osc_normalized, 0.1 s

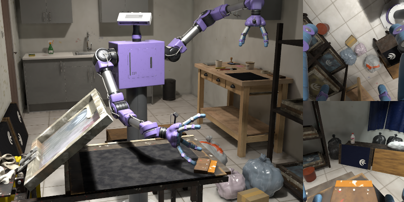R 846 -12 158, 66 74 -8, 49 -52 -70, 195, tips 0 -133 163, 133 0 164, 0 133 164, -133 0 164. L 433 662 578, 0 0 -100, 0 -100 0, 195, tips 0 110 179, 110 0 179, 0 -110 179, -110 0 179. Camera 2273 -979 795, -87 42 -25, 44 90 -1

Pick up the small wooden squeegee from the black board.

[0.022, 0.019, -0.029, -0.006, 0.003, 0.001, -1.00, 0.000, 0.000, 0.000, 0.000, 0.000, 0.000, 0.000, 0.000, 0.000, 0.000, 0.000, 0.000, 0.000, 0.000, 0.000, 0.000, 0.000, 0.000, -1.00, 0.000, 0.000, 0.000, 0.000, 0.000, 0.000, 0.000, 0.000, 0.000, 0.000, 0.000, 0.000]
